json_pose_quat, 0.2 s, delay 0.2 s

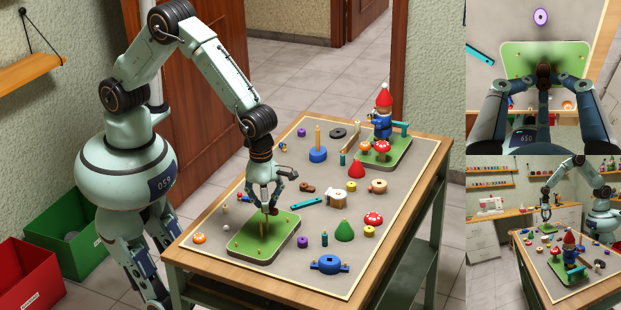R 519 -113 119, 2 0 -100, -51 -86 0, 22, tips 0 -19 146, 17 9 146, -16 9 146. Base. Camera 1229 -1314 1126, -47 71 -52, 86 51 -9
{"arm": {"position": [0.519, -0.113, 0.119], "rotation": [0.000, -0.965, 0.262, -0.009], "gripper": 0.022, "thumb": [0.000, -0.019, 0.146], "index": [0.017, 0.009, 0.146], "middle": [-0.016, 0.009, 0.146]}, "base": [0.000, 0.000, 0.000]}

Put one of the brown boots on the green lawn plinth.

{"arm": {"position": [0.518, -0.111, 0.087], "rotation": [0.000, -0.963, 0.269, -0.013], "gripper": 0.007, "thumb": [0.000, -0.010, 0.142], "index": [0.006, 0.002, 0.140], "middle": [-0.005, 0.003, 0.140]}}
